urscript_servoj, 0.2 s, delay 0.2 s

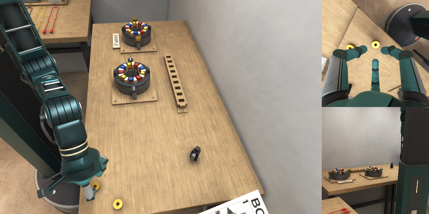R joints 47 2 110 -11 -74 -163, 317 -283 75, 0 1 -100, -44 90 1, 37, tips 0 -32 152, 21 12 152, -21 12 152. Torso joints 769. Base. Camera 510 -456 665, -4 62 -78, 99 13 5
servoj([0.8192, 0.0336, 1.9122, -0.1986, -1.2837, -2.8503])
rq_move(191)
set_thumb([0.000, -0.032, 0.152])
set_index([0.021, 0.012, 0.152])
set_middle([-0.021, 0.012, 0.152])
set_torso([0.769])
set_base([0.000, 0.000, 0.0000])

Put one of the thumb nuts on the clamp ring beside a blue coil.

servoj([0.8173, 0.0225, 1.8765, -0.2044, -1.2326, -2.8400])
set_thumb([0.000, -0.029, 0.152])
